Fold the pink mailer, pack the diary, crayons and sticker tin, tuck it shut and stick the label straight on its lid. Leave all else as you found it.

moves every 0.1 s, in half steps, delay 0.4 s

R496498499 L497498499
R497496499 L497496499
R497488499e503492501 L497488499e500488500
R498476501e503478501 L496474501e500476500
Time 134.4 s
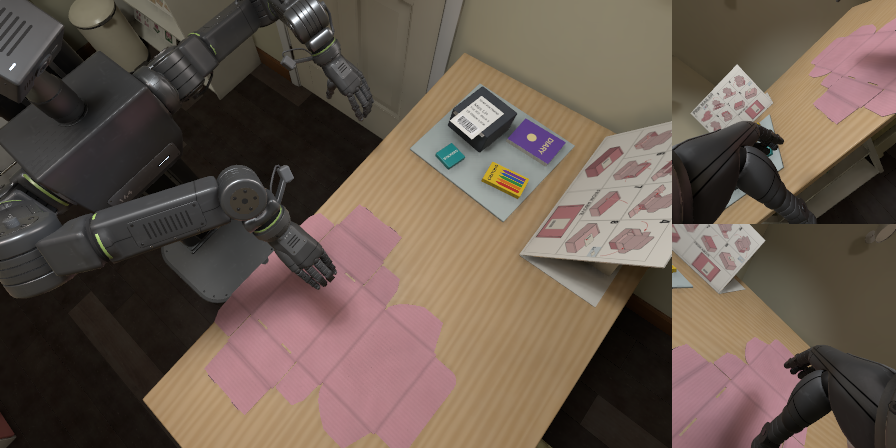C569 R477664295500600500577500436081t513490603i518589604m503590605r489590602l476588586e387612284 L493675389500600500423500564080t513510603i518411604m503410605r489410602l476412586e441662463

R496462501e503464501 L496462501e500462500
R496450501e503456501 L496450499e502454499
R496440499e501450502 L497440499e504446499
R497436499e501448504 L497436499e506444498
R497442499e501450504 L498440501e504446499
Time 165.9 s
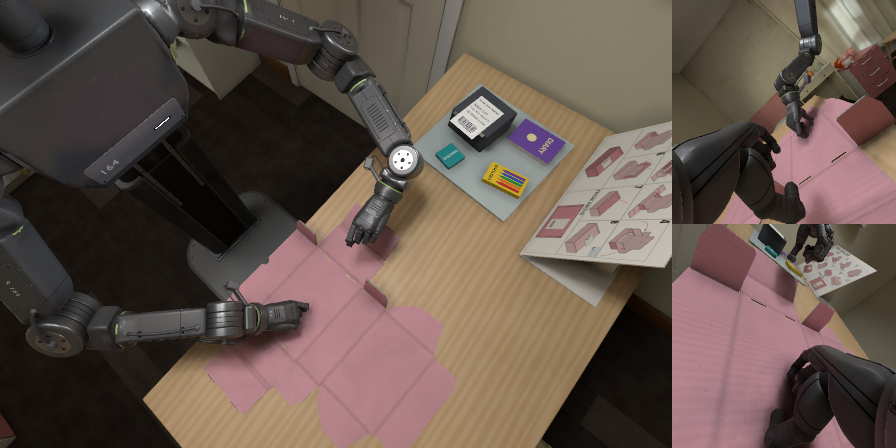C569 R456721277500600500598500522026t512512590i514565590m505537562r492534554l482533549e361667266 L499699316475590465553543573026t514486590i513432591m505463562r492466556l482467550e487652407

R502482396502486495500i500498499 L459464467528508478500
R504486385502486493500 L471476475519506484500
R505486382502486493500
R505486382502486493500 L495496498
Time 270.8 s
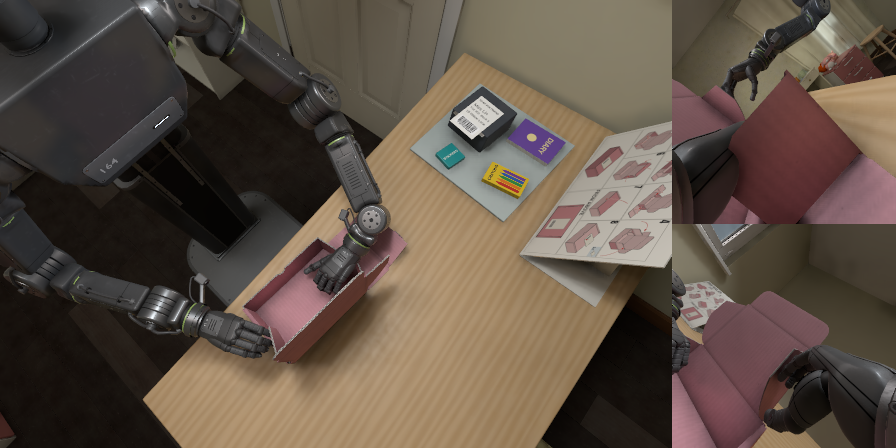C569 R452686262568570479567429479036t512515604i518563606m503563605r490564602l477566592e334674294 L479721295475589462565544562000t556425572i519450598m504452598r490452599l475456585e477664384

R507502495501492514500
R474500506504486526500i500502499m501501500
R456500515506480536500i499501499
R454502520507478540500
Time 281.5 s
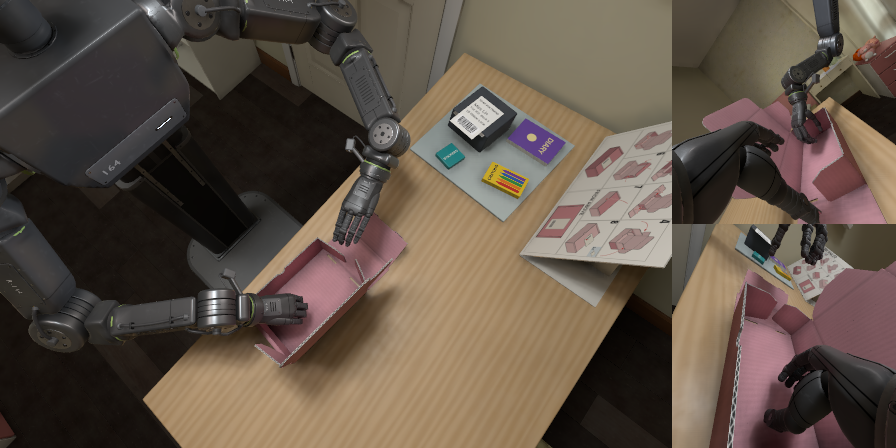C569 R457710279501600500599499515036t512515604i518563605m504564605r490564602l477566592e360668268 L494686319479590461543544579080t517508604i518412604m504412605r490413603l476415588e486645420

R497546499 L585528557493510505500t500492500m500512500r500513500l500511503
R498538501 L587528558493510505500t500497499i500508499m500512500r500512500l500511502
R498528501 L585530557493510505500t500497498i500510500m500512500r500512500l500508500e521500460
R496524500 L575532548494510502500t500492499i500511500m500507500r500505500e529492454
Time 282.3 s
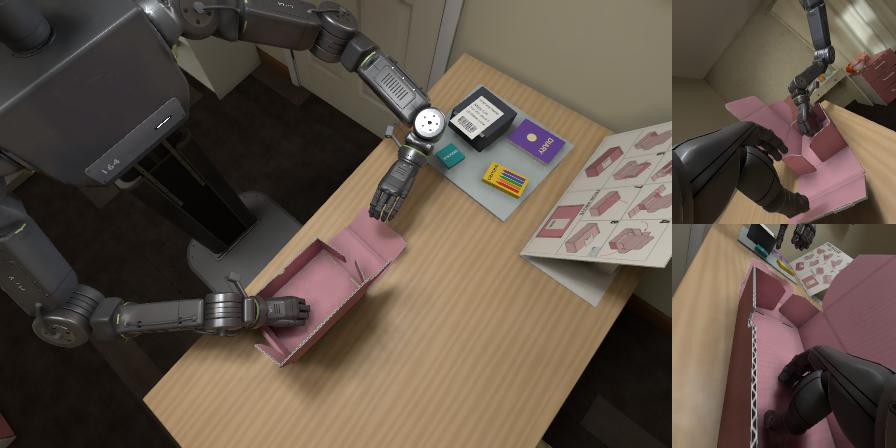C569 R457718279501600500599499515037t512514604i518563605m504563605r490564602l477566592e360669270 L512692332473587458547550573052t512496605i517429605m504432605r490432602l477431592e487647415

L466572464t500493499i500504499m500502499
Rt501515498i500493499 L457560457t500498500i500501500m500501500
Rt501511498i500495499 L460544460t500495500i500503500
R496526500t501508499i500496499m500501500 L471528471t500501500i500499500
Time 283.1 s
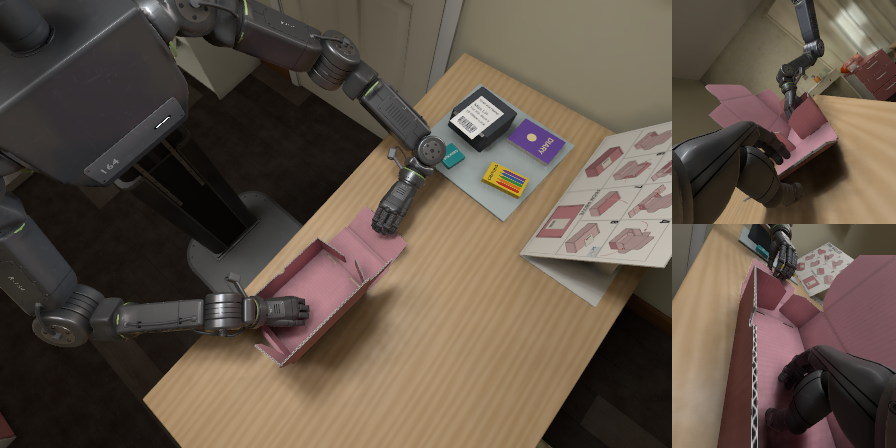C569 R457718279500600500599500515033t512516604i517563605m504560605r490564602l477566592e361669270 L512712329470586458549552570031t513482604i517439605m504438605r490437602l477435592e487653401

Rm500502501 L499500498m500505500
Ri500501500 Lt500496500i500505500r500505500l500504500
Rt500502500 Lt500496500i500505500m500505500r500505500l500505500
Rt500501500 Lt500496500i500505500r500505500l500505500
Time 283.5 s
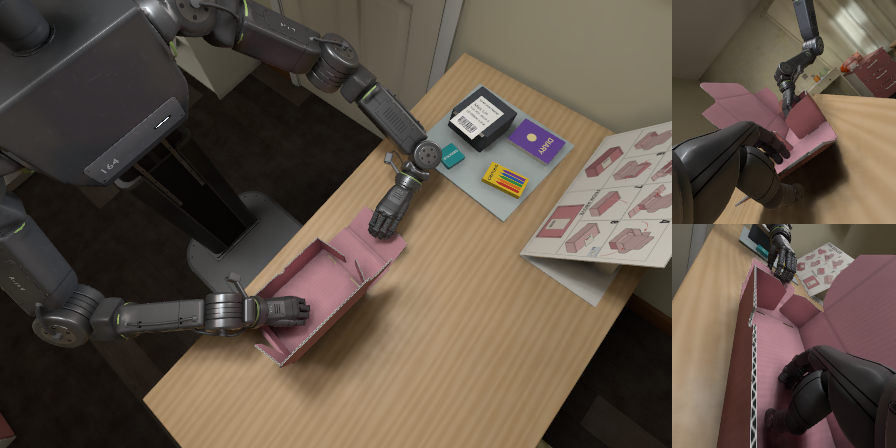C569 R457718279500600500599500515034t512515604i517562605m504561605r490564602l477566592e361669270 L511713328471586458549552570033t512484604i517438605m503437605r490437602l477435592e487654400

Li500505500m500505500r500505500l500505500
Lt500496500i500505500m500505500r500505500l501506500
Rt500502501 Lt500496500i500505500m500505500r500505500l501506500
Rt501504500i500500501 Lt500496500i500505500m500505500r500505500l500506500
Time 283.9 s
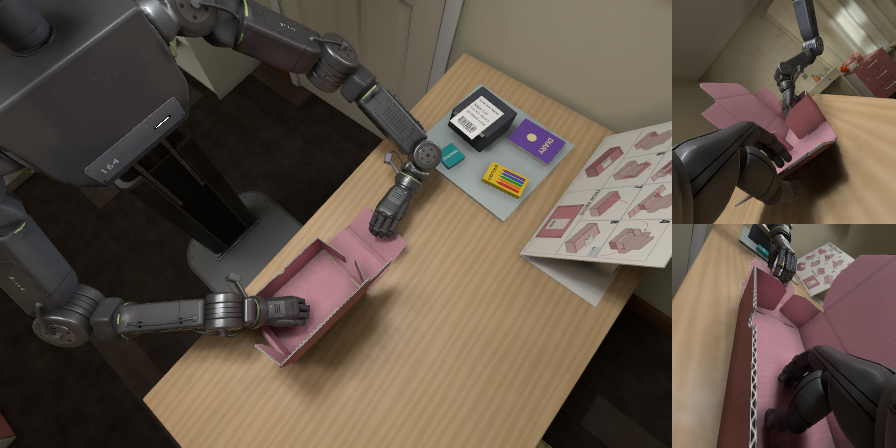C569 R457718279500600500599500515034t512515604i517562605m504562605r490564602l477566592e361669270 L510713328471586458549552570022t513479604i517445605m504444605r490444602l476441592e487654401

Rm500501500 Lt500496500i500506500m500505500r500505500l500506500
Lt500496500i500506500m500505500r500505500l500506500
Lt500496500i500506500m500505500r500505500l500506500
Rt501503500 Lt500499500i500502499m500501500l500505500
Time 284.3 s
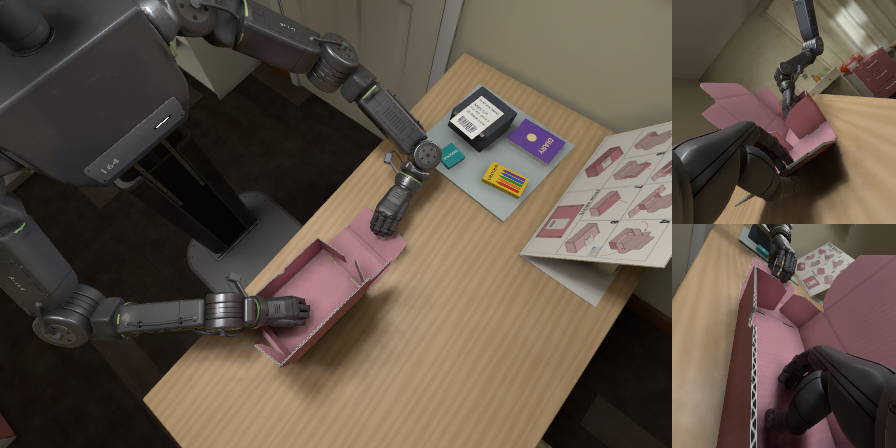C569 R457718279500600500599500515034t512515604i517562605m504562605r490564602l477566592e361669270 L510713328471586458549552570011t513474604i517451605m504449605r490450602l477448592e487654401

Lt501490497i500505498m500502499r500502499l500504500
Lt502481493i499508496m500504497r500503498
Rt501504500 Lt503476490i499510495m500505497r501504498
Rt501505500i500499500 Lt503479491i499510495
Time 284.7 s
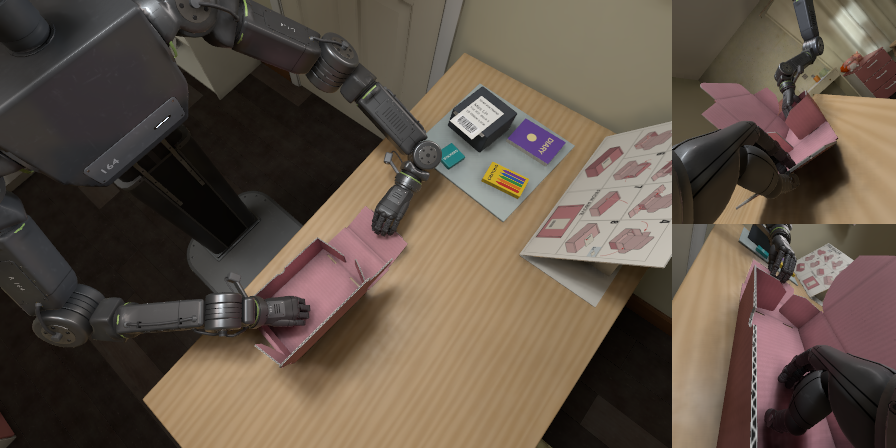C569 R457718279501600500599499516035t512515604i517562605m504562605r490564602l477566592e361669270 L510713328471586457549552570005t513473605i518455606m503454606r489454603l476455592e487654401

Li500511495m501506497l501501499
Li500511495
Lt502482493
Rt501505500
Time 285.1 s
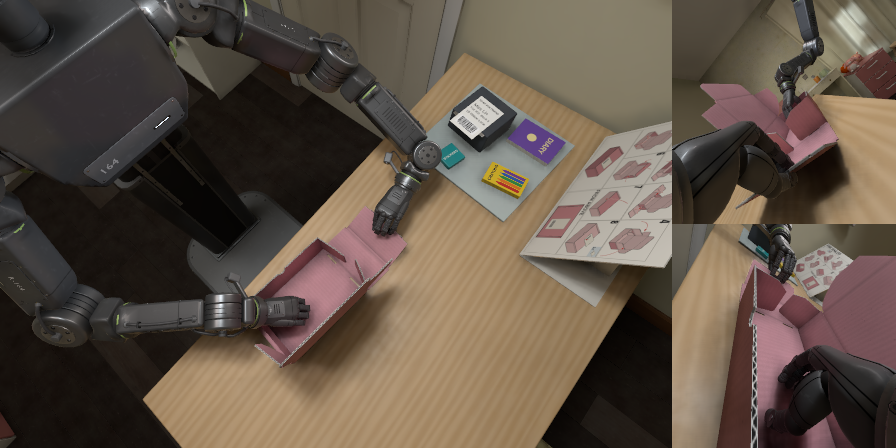C569 R457718279501600501599499516035t512515604i517562605m504562605r490564602l477566592e361669270 L510713328470585457549552570001t513469604i517457606m503454605r489454602l476458592e487654401

Rt501506500
Ri500498500 L499496498
L496482495503500501500
L493468492
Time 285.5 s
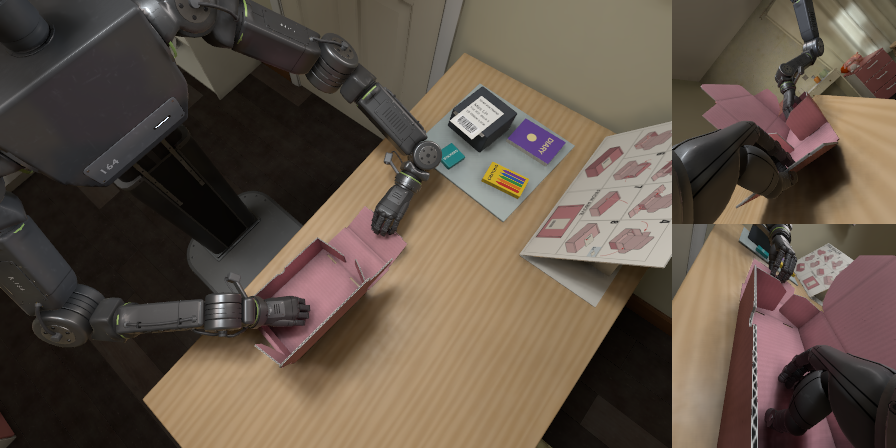C569 R457718279501600500599499516035t512515604i517562605m504562605r490564602l477566592e361669270 L510713327470585457549553569001t513469603i519456606m504454605r490454603l477458592e487654400

L492460490
L488456485507500495500i498510495m499504498l500502499
L484454481515502490500t503482492m499503498r500504498
L478452476522504485500i499508496m500502499
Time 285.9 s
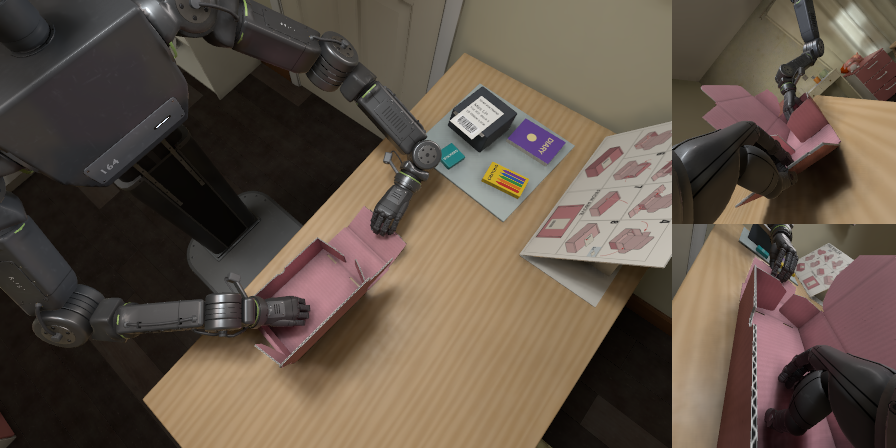C569 R457718279501600500599499516035t512515604i517562605m504562604r490564602l477566592e361669270 L510711327470585457550552569000t513469603i518457605m504455605r490454602l477457592e487654401

L475450473526506483500t503481492
L476454473527504481500i500506497l501503499e528458511
L477460475525504482500m500501500e527460502
L478462476524504480500
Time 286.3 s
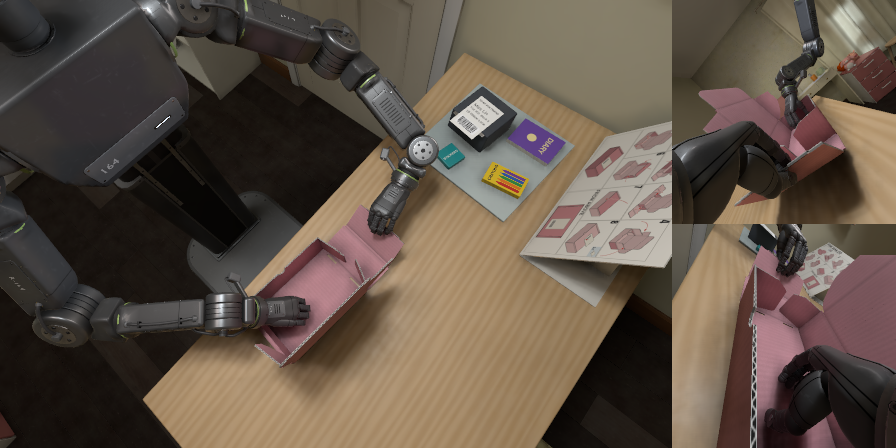C569 R457718279501600500599499516035t512515604i517562605m504562604r490564602l477566592e361669270 L507704325473589462552546572000t512470604i516459604m503456604r490455602l476457592e488651406

L477462475523504482500t504479491i500505498l500504499
L477466475523502482500m500502498
L476468473523504482500
L474470472519504484500
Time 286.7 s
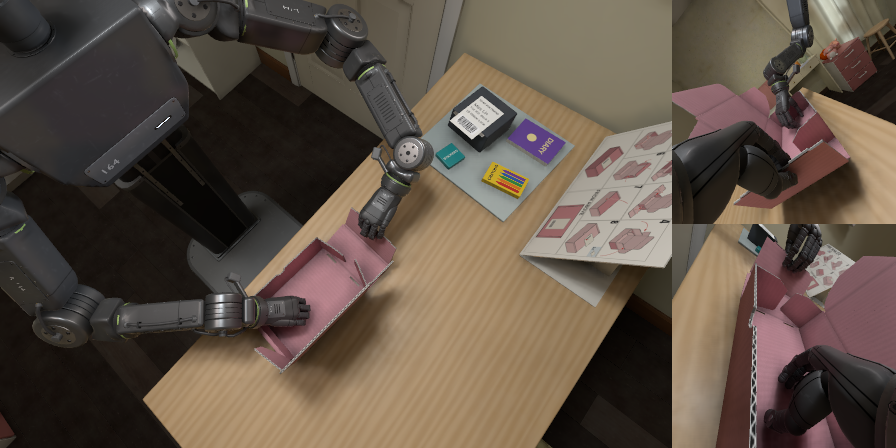C569 R458717279501600501599499516035t512514604i517561604m504561604r490564602l477566592e361669270 L503698321483596478560527576000t512470604i517460604m504457604r489456602l477456592e492644408

L472472468515502488500i500504498m500501500
L469472465508500493500
Rt501506500i500502503 L466474464504500494500r501501499l500505498
Rt501505500i500503503 L465474465503500497500i499503499
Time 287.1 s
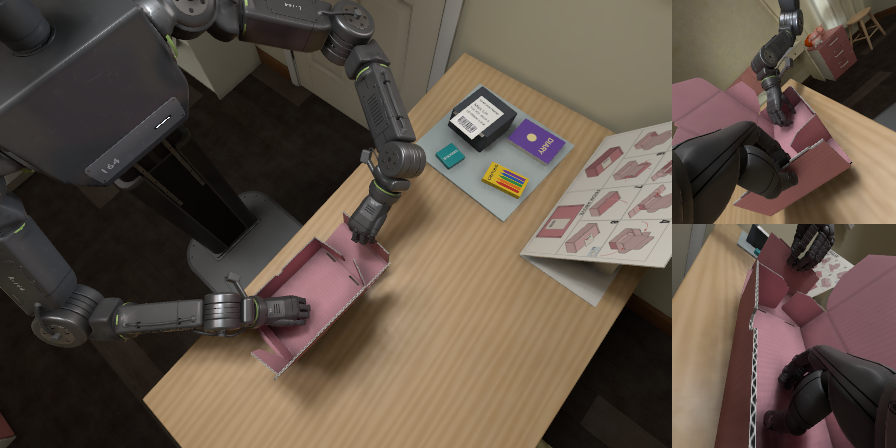C569 R458717279503600501599497515034t512513604i517560603m504560604r490564602l477566592e360669270 L499693318494600493564509576000t512471604i517460604m504458603r489456602l477455593e495640405

Rt501501501 L466484468t502483493i498510496m500503499l500499500
Rt500496501i500503500m500502500 L469498471
L475502474i500514495r500499501
Rt500494502i500503501m500501501 L482500481m500503499
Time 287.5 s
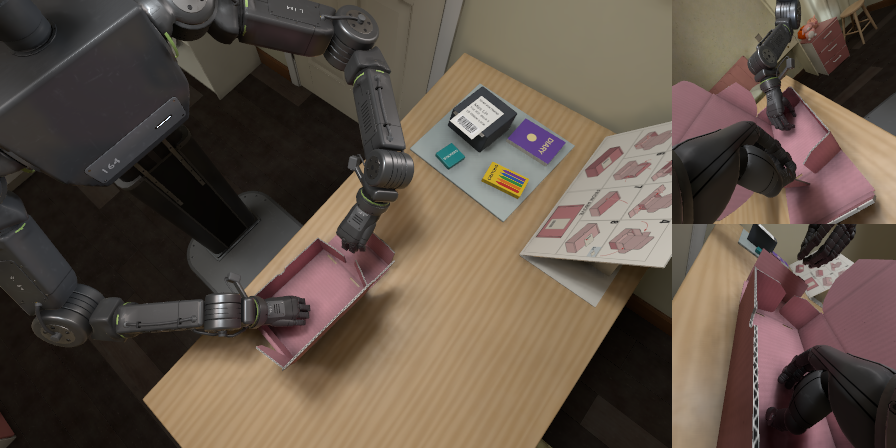C569 R458718279502600501599498515031t512518603i517561605m504562604r490564602l477566592e360669270 L494689312500600499565501576000t513463602i518458605m504458603r490457601l477459591e497639401

Rt500494502 Lt504485493
Rt500493502i501504501 L496500495t504484493m500504499r500501500
hold
R499500498500500500500t500492502i501505501 Lt503493497i503507498m500501500r499500500
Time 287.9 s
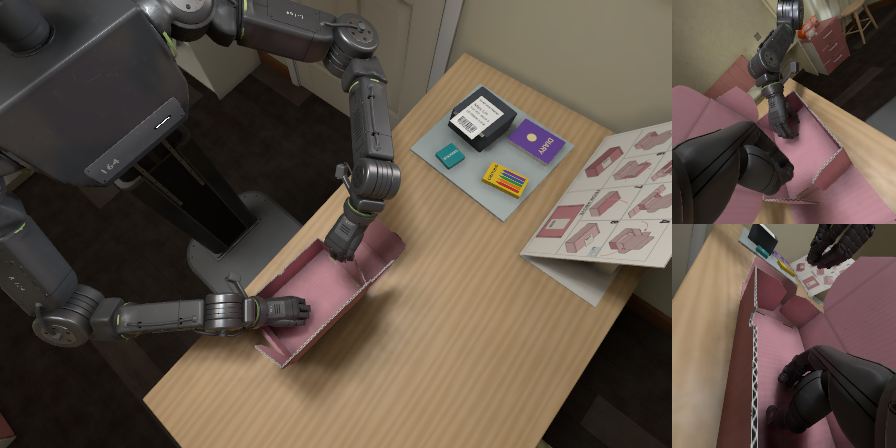C569 R457718279501600501599499516031t513518603i517562605m504563604r490564602l477566592e361669270 L489688308500600500565500576000t511463602i514457605m503458604r490457601l477457592e497640396

Rt500491502i500506501m499501501 Lt502502500i503502500m500499501r499499501
Rt500490501 Li503501500
Rt499492500i500501500
Ri500498499m500500499 Lr500501500
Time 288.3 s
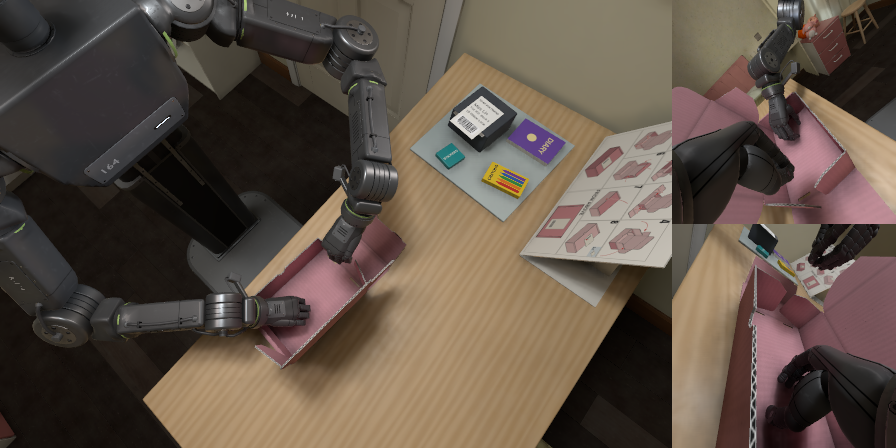C569 R457718279500600500599500516031t513519604i518562605m504563605r490564602l477566592e361669270 L488687307500600500565500576000t511464603i515458605m503459604r490457601l477457592e497640395

Ri500497499 L496498501t501498499
R496510500t499498499 L497498499t501490496i499506497m501502498r500502499
R494522500t499499499 L494500496t503482492i498510495m501505497r501503499
R491526499t499500499 L494500496501500497500t502486495i499508497m501504498
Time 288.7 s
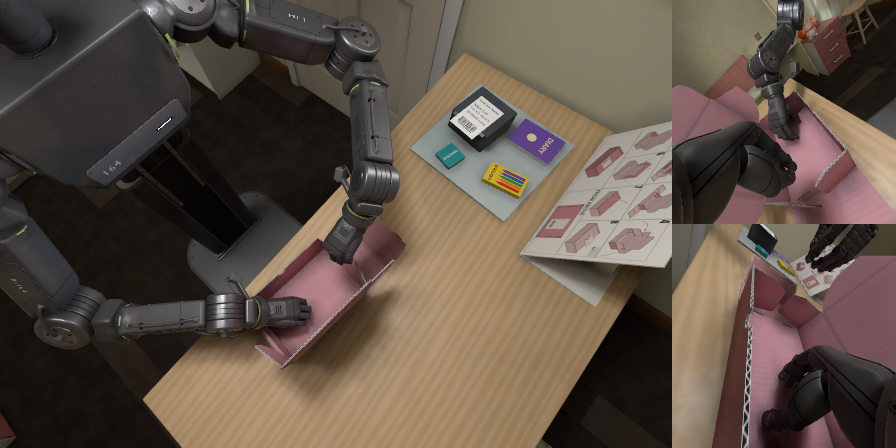C569 R458717279500600501599500515041t513512605i518567606m503564606r490564602l477566592e361669270 L489688306500600500565500576000t512466603i518458605m503458605r489456602l477457592e497640396

R491526499t499502500 Lt501497499i499503499m500501500r501500500
L491500488t501503501i500501500m500499500r499499501
Rt499503501i500498501 L480502478m499500500
Rt499504501m501499501 L478502476t501501500
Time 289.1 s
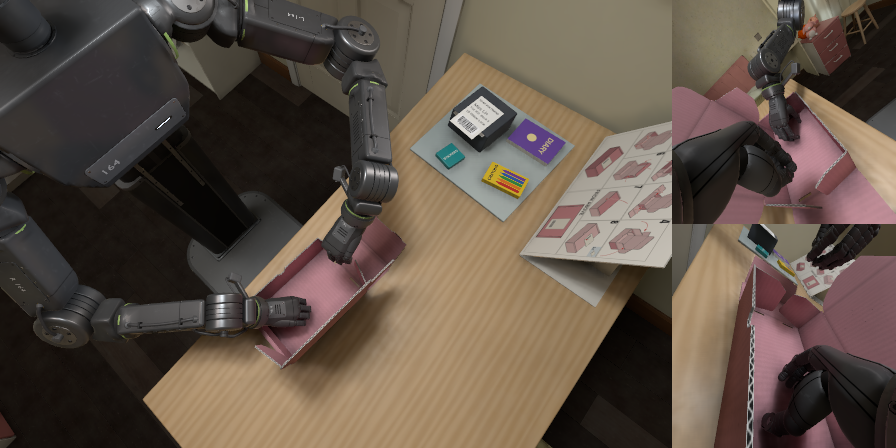C569 R458718279501600500599499515041t513510604i518564605m503564605r490564602l477566592e361669270 L488687306500600500565500576000t512463601i518459605m504459604r490459601l477457592e497640395

Rt499505501 L483500483m500501500
hold
Rt499506500
Rt499506500i500497500m500499500 Lt501501500i500498500m500498500r500498500l499497500
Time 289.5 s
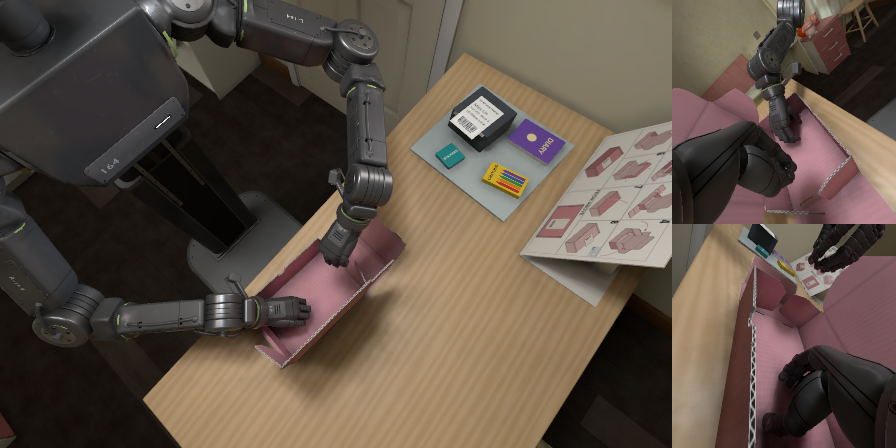C569 R458718279501600500599499515041t513511604i518565605m503564605r490564602l477566592e361669270 L487687305501600500565499576000t512465602i518459605m504458605r489458602l477457592e497641394

Rt499507500 Lt501509501i501488502m500489501r500493500l498490501
Rt499508500 Lt501517502i501483502m500484501r500483500l499482500
Rt499509500i500496500 Lt500517501i500480501m500483500r500480500l500485500
Lt500512501i499484500m500488500r501486500
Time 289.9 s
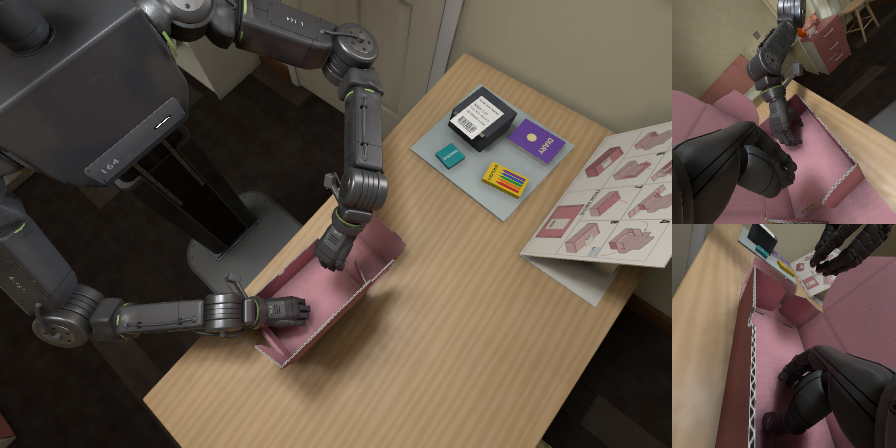C569 R457718279501600501599499515041t513511605i518565606m504564605r490564602l477566592e361669270 L484687303501600500565499576000t512466602i518459605m503458605r489458602l477457592e497641392

Rt499510499 Lt500505500i499491498l501494499
Ri500495499 Li500496498m500497500r500498500
Rt500511499 Ll500497500
Rm499499500 Li500500499
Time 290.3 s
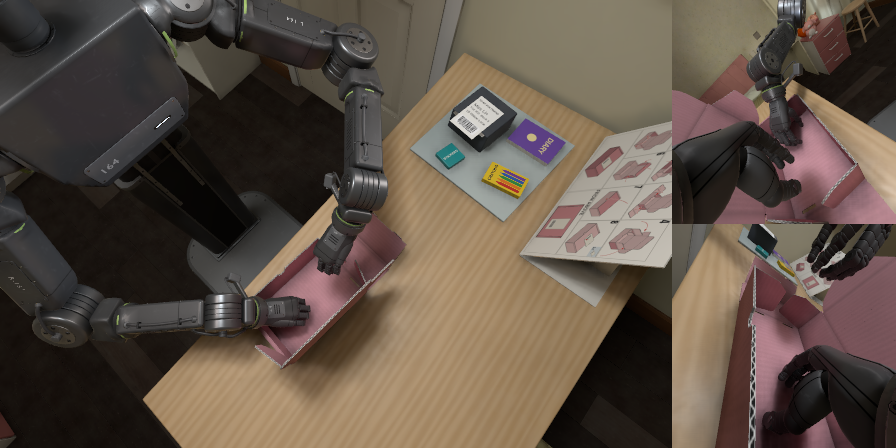C569 R457718279501600501599499515040t513512605i518565606m504564605r490564602l477566592e361669270 L484687303501600500565499576022t512479604i519446608m503444606r489444602l476442592e497641392

Rt500512499i500495499
hold
Rt500512499i500498500
Rt500513499i500502501
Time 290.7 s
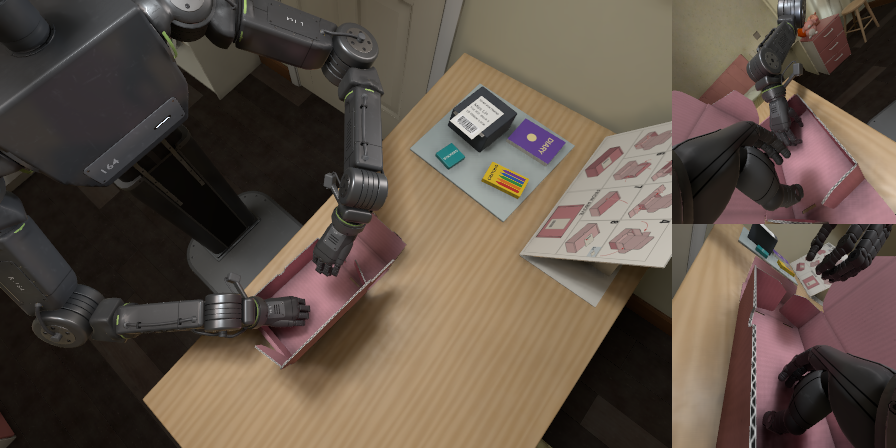C569 R457718279501600501599499515039t512512605i518564605m504564605r490564602l477566592e361669270 L484687303501600500565499576034t512484604i518438606m503438605r489437602l477436591e497641392

Ri500503501 L501500497
Ri500504501m500497501 L502480499493496505500
Rt501513499i500505501 L505450502483490511500
Rt501514499 L514438514476486516500
Ri500505501 L525446525474486517500
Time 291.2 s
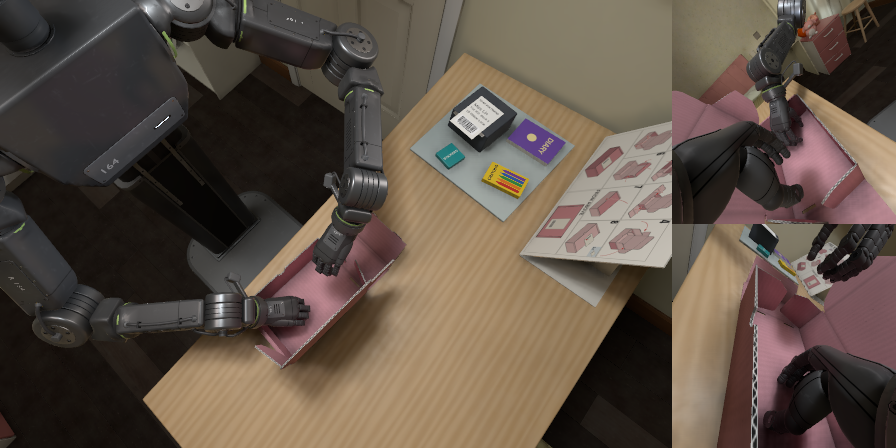C569 R457718279500600500599500516037t512513604i518560605m503565605r490564602l477566592e361669270 L484687303501600500565499576034t512485604i518438605m503437605r489437602l477435592e497641392

Ri500506500 L540466542473484519500
Rt501514498m500496500 L558484559471484520500
L572496573469482521500
L576502580468482521500
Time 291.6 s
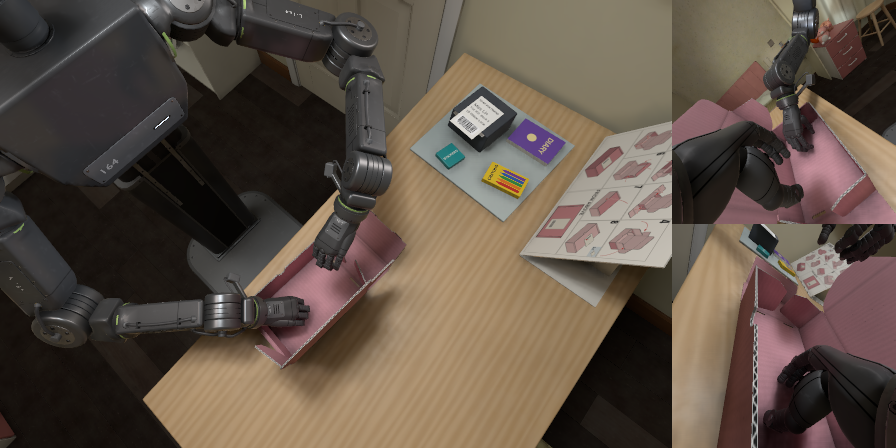C569 R457718279500600500599500516037t512514605i518561605m503565605r490564602l477566592e361669270 L485679304495599490560511579034t512484604i518438605m503437605r489437602l477435592e497640397

Rt501515498 L579502581468480521500
Rm501495500 L578502579468480521500
Ri501500500 L561502562474484517500e477494546
Rt501516497 L535504535
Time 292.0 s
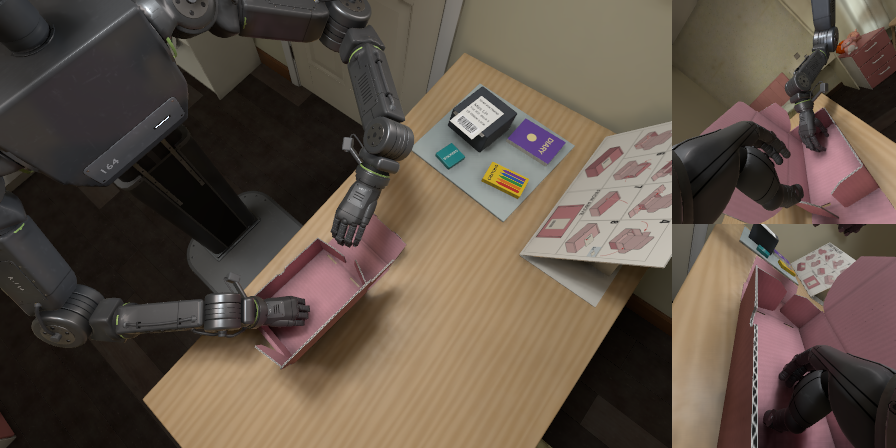C569 R457718279500600500599500516039t512513605i518566605m503565605r490564602l477566592e361669270 L495676315485595471549532581034t512484604i518438605m503437605r489437602l477435592e494638412

Ri500499500
Ri500498500
Rt501517497 L502502495500500500500
Lm500501500r500501500
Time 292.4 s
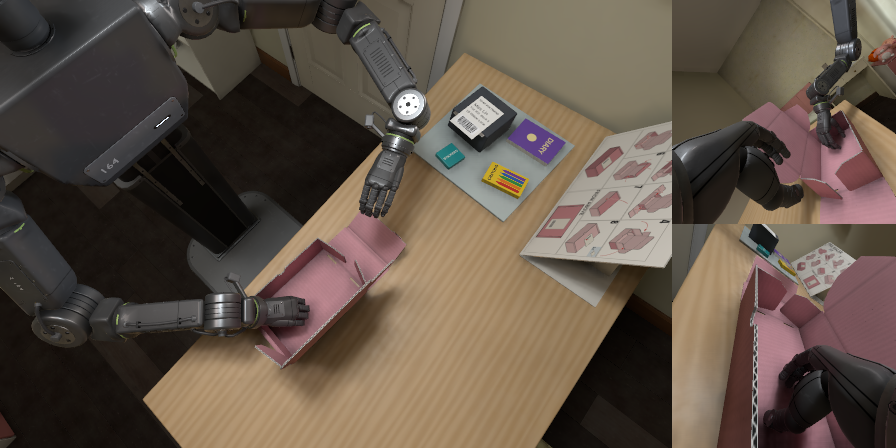C569 R457718279500600500599500516038t512514605i518566605m504563605r490564602l477566592e361669270 L506675327479586453536552578034t512484604i518438605m503437605r489437602l477435592e489636425

Ri500497500 L514522503498498501500t500496500i500505500m500505500r500505500l500504500
Rm499498500 L532554515496494501500
Rt501518497i500496501m499498501 L549582526496490501500t500496500i500505500m500505500r500506500l500504500
L557594531496488501500t500496500i500505500m500505500r500506500l500505500
Ri500495500 L555598530496488501500i500505500m500505500r500506500l500505500
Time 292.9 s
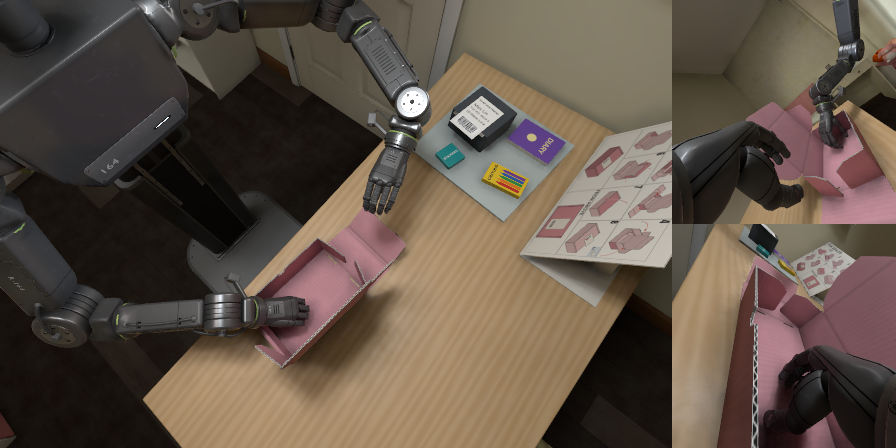C569 R457718279500600500599500516038t512513604i518566605m504563605r490564602l477566592e361669270 L507675328479585452535553577034t512484604i518438605m503437605r489437602l477435592e488636426

Rt501503500m500501501 L547602527496490501500t500497500i500505500m500505500r500506500l500505500
Rt500489502m500503501 L533606519498492501500t500497500i500505500m500505500r500506500l500506500e491546445
Rt499486503i500499501m500505502 L519608510t500497500i500505500m500505500r500505500l500506500e494544436
Rt499485502m500506501 L504596499t500496500i500505500m500505500l500506500e493538438
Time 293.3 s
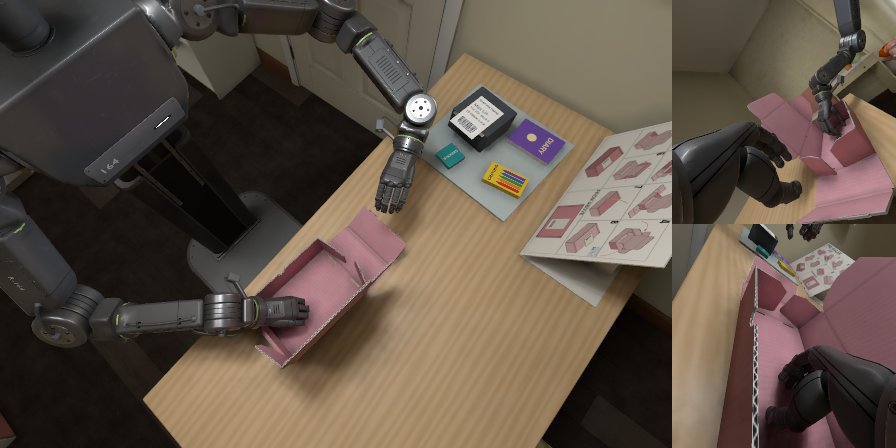C569 R457718279501600500599499516033t512518604i518565605m503562605r490564602l477566592e360669270 L513685331480584449532555577025t512481604i518443605m503443605r489443602l477439592e486642423

Rt499484502i500500501m500507501 L489576489t500496500i500504500e492532452
Rt499482502m500508501 L475550475500500500500t500496500e488526470
Rt499482502 L461526462496500501500t500496501e484522487
Rt498481502i500501501m500505501 L452514454493500503500t500496500e479522495
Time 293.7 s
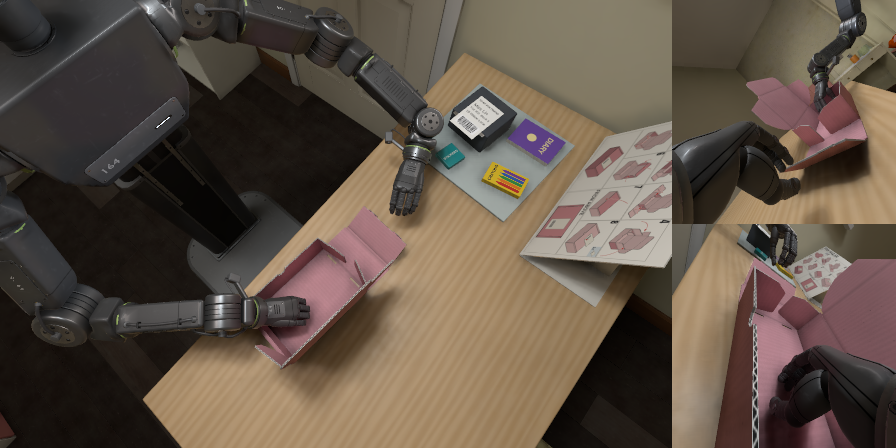C569 R458718279503600501599497515020t514527602i518562605m503558605r490564602l477566592e360669270 L522705336481582445526558577014t513477604i518450605m503450605r489451603l477447592e484651414

Rt498480502i500502501 L449506451490500502500t500498500e478522498
Rt498479501 L449504453490500502500t500494498i500503499m500502499e477520496
Rt498478501i500503500 L453502456489500504500t500499500i500498500m500499500r500499500l500499500e478520494
Rt498478501 L463492467487500505500t500506500i500492500m500492500r500493500l500494500e483516494
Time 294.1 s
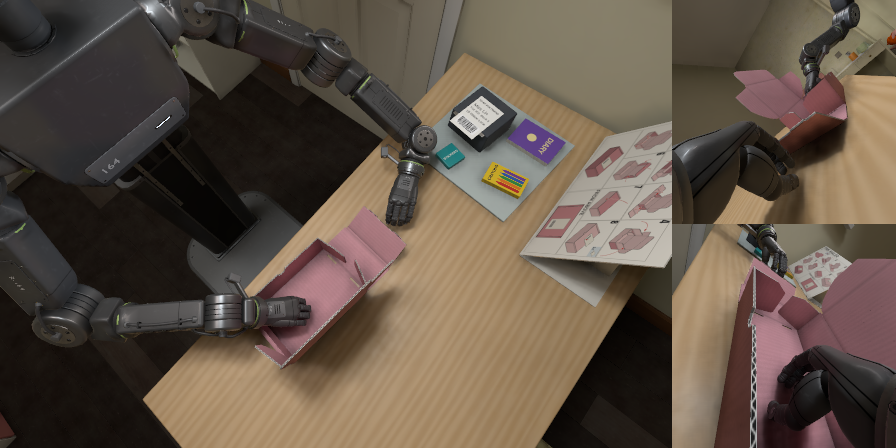C569 R458718279503600501599497515026t514523603i518561605m503563605r490564602l477566592e360669270 L519716334481581445526558577007t513473604i518453605m503453605r489452602l477451592e482657407

Rt498478500i499504500 L474478478483502507500t500513501i500486500m500483500r500490500l500491500e490510495
Rt498477500m500501501 L482464486481506505500t500517500i500483500m500477499r500486500l500488500e495506498
Rt498476501 L481458484480510508500t500516500i500482500m500481499r500484500l500484500e497504497
Ri500505501 L474454478480514508500i500481500m500485499l500487500e499504492
